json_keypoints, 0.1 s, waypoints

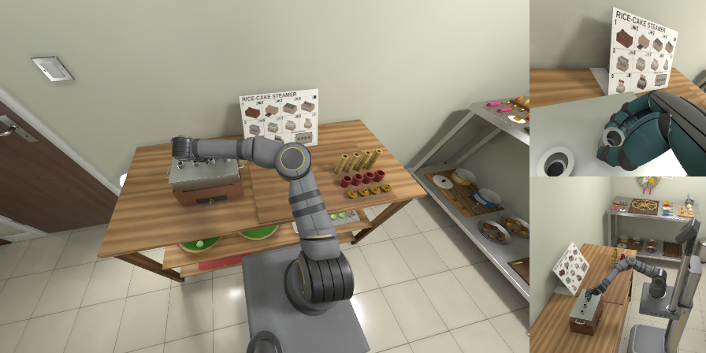R 552 256 184, 27 22 -94, 57 -82 -3, 18, tips 13 19 104, 21 48 105, 5 52 105. Base. Camera 14 144 710, 61 -13 -79, -20 -98 0
{"arm": {"points": [520.0, 229.1, 296.4, 541.2, 271.5, 184.6, 563.0, 240.2, 183.4], "thumb": [12.7, 19.5, 104.3], "index": [20.6, 48.5, 104.6], "middle": [4.8, 52.0, 104.8]}, "base": [0.0, 0.0, 0.000]}

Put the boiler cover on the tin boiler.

{"arm": {"points": [519.6, 229.0, 296.2, 539.2, 274.3, 184.7, 564.3, 238.7, 183.2], "thumb": [12.6, 16.0, 104.5], "index": [20.6, 51.6, 104.8], "middle": [4.8, 54.9, 105.0]}, "base": [0.0, -0.1, 0.000]}
